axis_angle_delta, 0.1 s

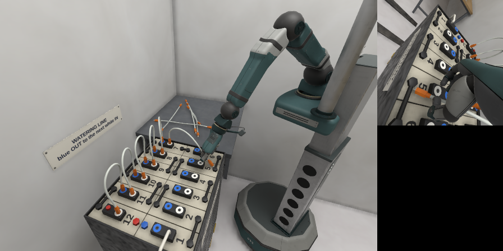R 200 553 918, 25 -12 -96, -13 98 -16, 16, tips 16 25 107, 17 68 107, 6 44 75. Base. Camera -224 996 1479, 66 -52 -54, -62 -79 -1

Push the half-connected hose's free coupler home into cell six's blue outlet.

position: -0.4 -0.2 -0.7; rotation: -0.03 0.00 1.00 0.5; gripper: 1.6; thumb: -0.1 0.0 0.0; index: 0.0 0.0 0.0; middle: 0.0 0.0 0.0
base: 0.0 0.0 0.0
